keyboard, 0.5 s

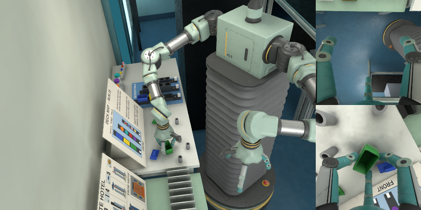R -78 1102 890, 0 100 -1, -94 0 -35, 49, tips 0 -33 147, 27 17 146, -28 17 146. L 219 866 570, 0 100 0, -58 0 82, 142, tips 0 82 147, 71 -41 147, -71 -41 147. Base. Camera 1136, -7 67 74, 99 11 0

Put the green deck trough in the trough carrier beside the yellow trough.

R> d1 r32 w12 q3 x24 thumb 0 8 -3 index -6 -6 -2 middle 5 -5 -2
